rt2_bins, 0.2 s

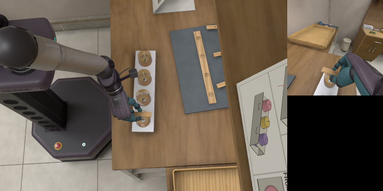R 465 -210 918, 47 -4 -88, -9 -100 0, 6, tips 16 30 125, 16 59 126, 7 44 67, -10 42 60, -21 41 54. Base. Camera 557 -516 2010, -6 33 -94, 100 -5 -8

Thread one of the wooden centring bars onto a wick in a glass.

0 128 128 119 128 128 128 255 128 128 128 128 128 128 128 128 128 128 128 128 128 128 128 128 128 128
